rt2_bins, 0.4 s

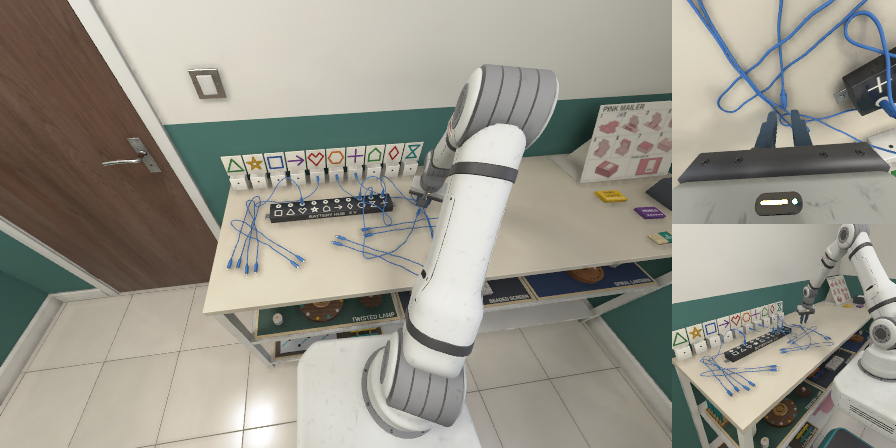R 598 -225 60, 25 -13 -96, 49 87 1, 19. Base. Camera 1 142 687, 64 -6 -76, -9 -100 0

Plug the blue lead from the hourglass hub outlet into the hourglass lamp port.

0 128 128 125 128 130 127 210 128 128 128
